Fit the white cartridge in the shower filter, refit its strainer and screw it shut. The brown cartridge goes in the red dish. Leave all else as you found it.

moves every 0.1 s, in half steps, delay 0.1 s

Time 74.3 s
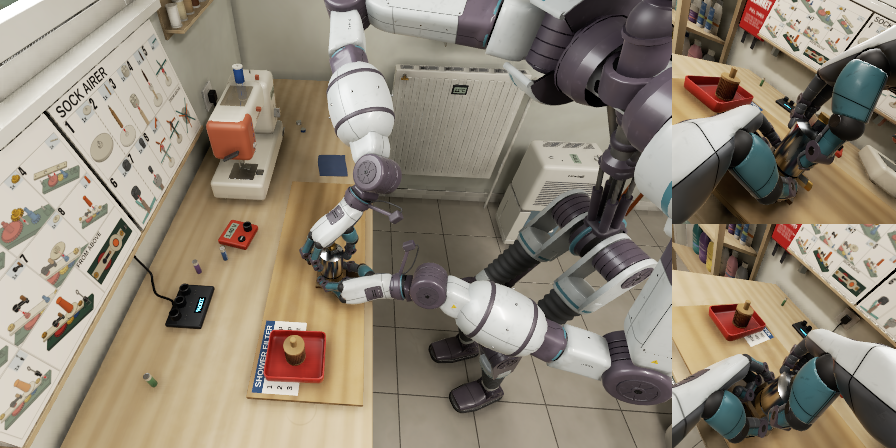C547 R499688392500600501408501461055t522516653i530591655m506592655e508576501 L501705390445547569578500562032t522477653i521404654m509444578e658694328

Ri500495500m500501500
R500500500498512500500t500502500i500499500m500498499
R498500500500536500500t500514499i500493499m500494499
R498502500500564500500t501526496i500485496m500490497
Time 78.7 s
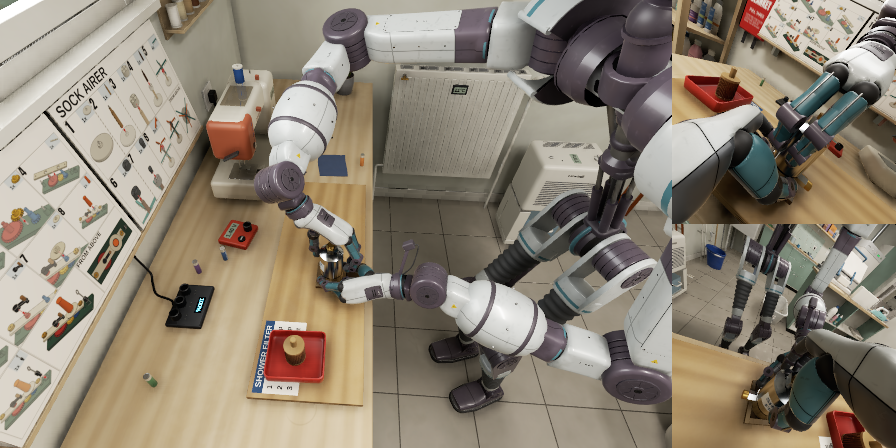C547 R500688394500600498599500485067t521514653i530601655m506602655e506597492 L501704390445547569578500562032t521476653i521404654m509444578e658694328

R496498499504388501500
R496498499504388501500e472476404
R496500497504388503500
R496498497504388503500
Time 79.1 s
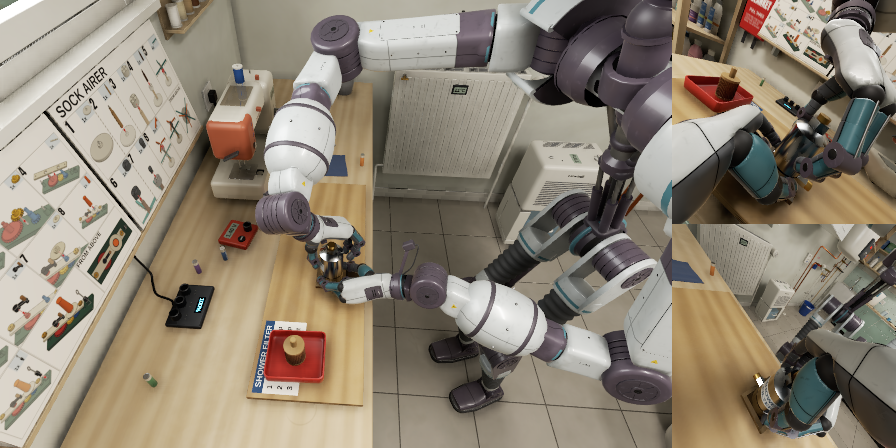C547 R499688394501600498578501563067t521514653i530601655m506602655e501594474 L501704390445547569578500562032t521476653i521404654m509444578e658694328

R498500498504388503500e486466441
R496498497504388503500
R497498495502388502500
R497498495502388502500e495452483
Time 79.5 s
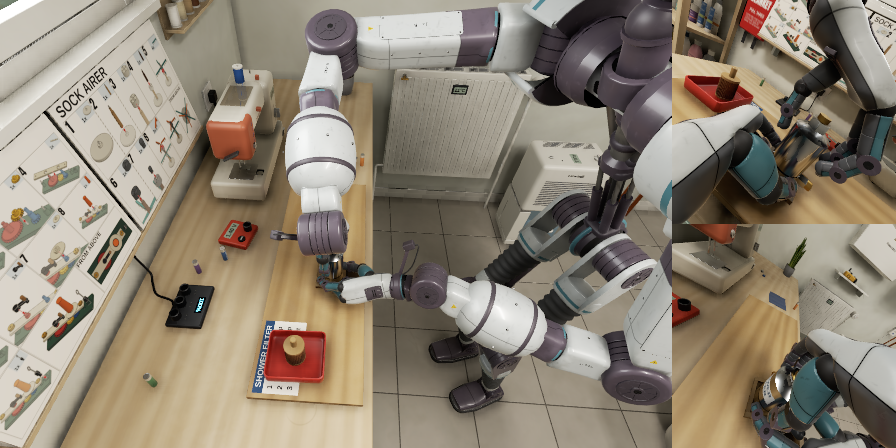C547 R498688393501600499507501600067t521514653i530601655m506602655e499587465 L501704390445547569578500562032t521476653i521404654m509444578e658695328

R498498498502388502500
R501498496500388502500e501442508
R501498496500388502500 Lt503469492
R501498496498388502500
